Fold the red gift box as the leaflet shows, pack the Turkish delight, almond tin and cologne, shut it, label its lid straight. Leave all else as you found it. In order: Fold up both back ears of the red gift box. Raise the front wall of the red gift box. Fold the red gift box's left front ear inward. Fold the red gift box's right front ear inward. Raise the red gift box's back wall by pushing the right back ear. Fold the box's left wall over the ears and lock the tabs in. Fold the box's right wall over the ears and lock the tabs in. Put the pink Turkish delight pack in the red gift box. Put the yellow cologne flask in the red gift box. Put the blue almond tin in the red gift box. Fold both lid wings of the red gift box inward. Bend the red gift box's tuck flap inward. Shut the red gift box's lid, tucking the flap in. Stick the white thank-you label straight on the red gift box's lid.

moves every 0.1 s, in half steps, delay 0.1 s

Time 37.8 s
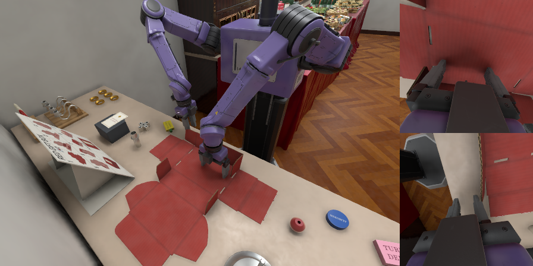C542 R477642422510599492437500422033e446530482 L502651365500600500422500563094e554531373

R479504468
R480502460500502500533
R487502452
R496502445500500500517
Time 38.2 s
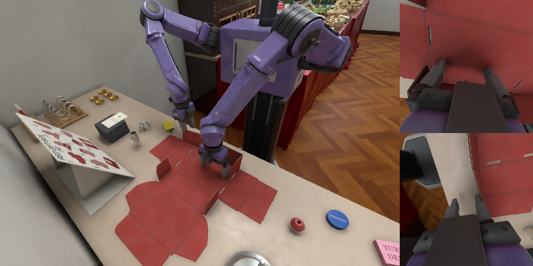C542 R474642417509599493437500422066e446531478 L502651365500600500422500563094e554531373

R509502441e508508449
R523502443e510510447
R535504445
R540506447
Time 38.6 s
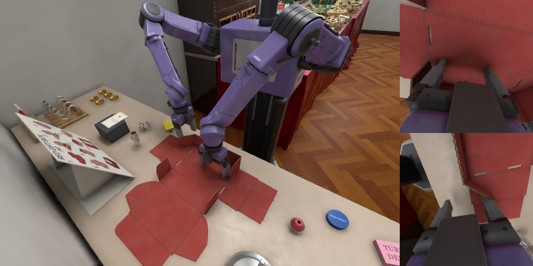C542 R475641407509599492437499423073e448532469 L502651365500600500422500563094e554531373

R540506447
R534502447500500498482
R530502452
R525502457500500500472
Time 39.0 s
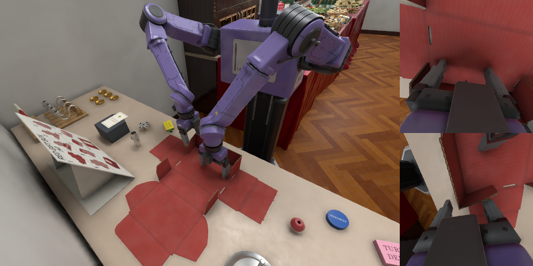C542 R482642398509599493437500422054e452533459 L502651365500600500422500563094e554531373

R523500467
R520500475500500500485
R518500487
R513500492498500500491
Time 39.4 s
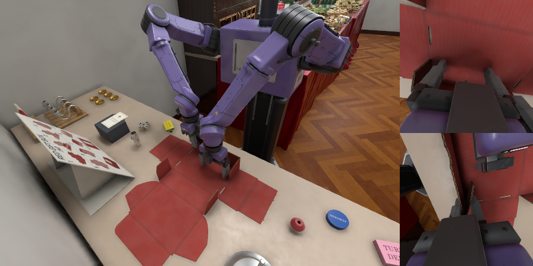C542 R486642393509599493437500422020e455533455 L502651365500600500422500563094e554531373

hold
hold
hold
R497502504500500498527e491506509 L502516502
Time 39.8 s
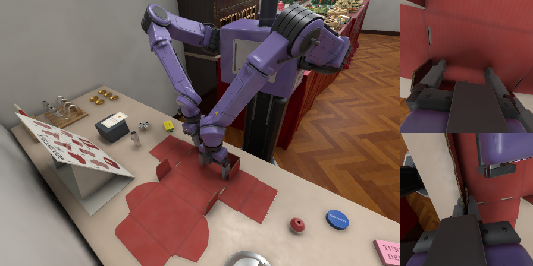C542 R487642393509599492437500422013e455533454 L501651365500600500422500563094e554531373

R490500513500500498540e487504518 L502518502
R475500529500500500540e481500533
R463496541500500500515
R456486550
